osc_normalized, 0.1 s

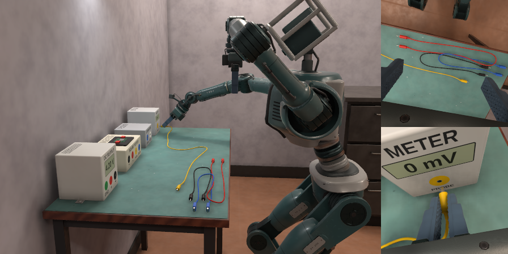R 649 -546 828, 71 1 -70, 0 -100 -1, 11. L 282 61 1112, 0 0 -100, 0 100 0, 110. Base. Camera 288 1343 1280, 11 -96 -24, -99 -12 -1

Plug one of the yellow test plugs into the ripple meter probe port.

[0.018, 0.002, 0.006, 0.000, 0.000, 0.000, 0.99, 0.000, 0.000, 0.000, 0.000, 0.000, 0.000, -1.00, 0.000, 0.000, 0.000]
